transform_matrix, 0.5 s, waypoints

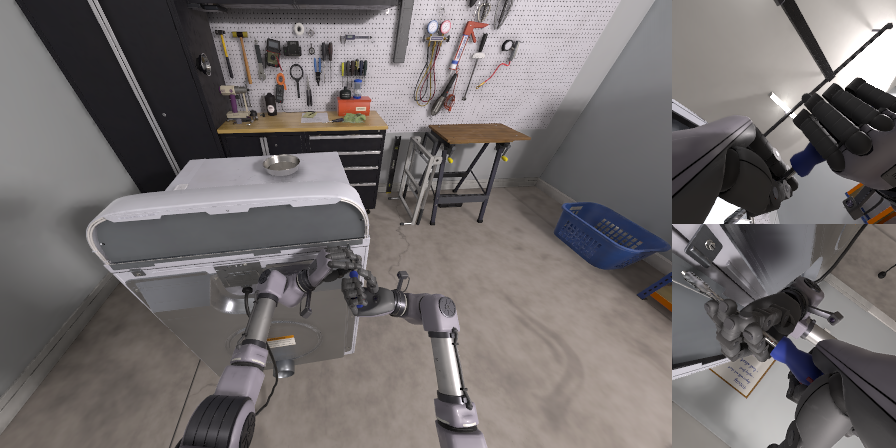R 561 -26 961, 2 52 85, 2 85 -52, 16, tips 7 8 124, 21 41 67, 5 38 65, -11 36 60, -27 35 56. L 637 -60 906, 17 -98 -3, -1 3 -100, 0, tips 11 -44 123, 20 -45 124, 5 -50 125, -10 -43 120, -29 -53 110. Base. Head 0 40. Camera 243 -2 1385, 76 0 -65, 0 -100 0
right matrix: 1.000 0.018 0.024 0.561 -0.028 0.854 0.520 -0.026 -0.011 -0.521 0.854 0.961; gripper: 0.016; thumb: 0.007 0.008 0.124; index: 0.021 0.041 0.067; middle: 0.005 0.038 0.065; ring: -0.011 0.036 0.060; little: -0.027 0.035 0.056
left matrix: -0.985 -0.008 0.173 0.637 -0.173 0.026 -0.985 -0.060 0.004 -1.000 -0.027 0.906; gripper: 0.000; thumb: 0.011 -0.044 0.123; index: 0.020 -0.045 0.124; middle: 0.005 -0.050 0.125; ring: -0.010 -0.043 0.120; little: -0.029 -0.053 0.110
base: 0.000 0.000 0.000
head: 0.001 0.698

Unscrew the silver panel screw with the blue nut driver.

right matrix: 1.000 0.013 0.007 0.569 -0.009 0.910 -0.415 -0.092 -0.012 0.415 0.910 0.967; gripper: 0.018; thumb: 0.007 0.009 0.124; index: 0.021 0.043 0.063; middle: 0.005 0.041 0.064; ring: -0.011 0.038 0.058; little: -0.027 0.036 0.054
left matrix: -0.983 -0.004 0.181 0.642 -0.181 0.030 -0.983 -0.053 -0.002 -1.000 -0.030 0.908; thumb: 0.022 -0.083 0.098; index: 0.018 -0.023 0.111; middle: 0.005 -0.039 0.119; ring: -0.011 -0.041 0.119; little: -0.030 -0.050 0.109
base: 0.000 0.000 -0.001
